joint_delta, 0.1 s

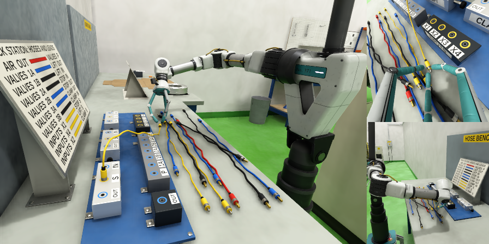R joints 104 84 -113 89 -50 68 -118, 507 -361 24, 11 61 -79, 37 -76 -53, 19, tips 0 -18 199, 16 9 200, -10 7 198. Torso joints 274. Base. Camera 682 523 354, -29 -89 -35, -96 29 6

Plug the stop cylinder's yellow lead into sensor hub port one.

R508508508514484510520509t500500499i501500500m487507504 B500500500
